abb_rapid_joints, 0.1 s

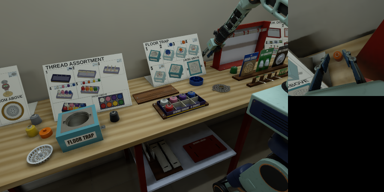R joints 17 64 -5 68 -116 -15 -70, 801 -223 898, 66 -5 -75, -8 -100 0, 53. Torso joints 412. Base. Camera -217 626 1339, 81 -26 -52, -35 -93 -8
MoveAbsJ [16.8,63.9,-5.0,68.2,-116.4,-14.5,-70.5], vmax, fine, tool0;
g_MoveTo 53.0;
Set_torso [411.7];
Set_base [0.0,0.0,0.0];

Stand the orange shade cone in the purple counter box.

MoveAbsJ [17.6,66.8,-3.8,65.5,-115.8,-14.1,-71.6], vmax, fine, tool0;
Set_base [0.1,0.0,0.0];
